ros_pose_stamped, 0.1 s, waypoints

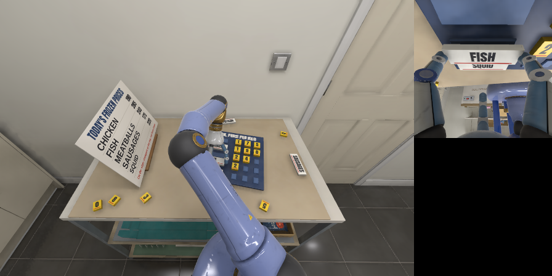R 475 141 73, -46 11 -88, -62 -75 23, 126, tips 0 -76 148, 64 38 148, -53 31 151. Base. Camera 21 152 681, 70 1 -71, 1 -100 0
pose: {position: {x: 0.4748, y: 0.1415, z: 0.0730}, orientation: {x: 0.905, y: -0.349, z: -0.242, w: 0.034}}
gripper: {position: 0.1257}
thumb: {thumb_x: 0.0000, thumb_y: -0.0763, thumb_z: 0.1480}
index: {index_x: 0.0645, index_y: 0.0381, index_z: 0.1476}
middle: {middle_x: -0.0531, middle_y: 0.0306, middle_z: 0.1508}
base: {forward: 0.0000, left: 0.0000, turn_left: 0.000}

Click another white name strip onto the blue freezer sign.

pose: {position: {x: 0.4764, y: 0.1408, z: 0.0608}, orientation: {x: 0.906, y: -0.348, z: -0.239, w: 0.037}}
gripper: {position: 0.1098}
thumb: {thumb_x: -0.0010, thumb_y: -0.0682, thumb_z: 0.1500}
index: {index_x: 0.0556, index_y: 0.0270, index_z: 0.1503}
middle: {middle_x: -0.0532, middle_y: 0.0306, middle_z: 0.1507}
base: {forward: 0.0000, left: -0.0001, turn_left: 0.000}
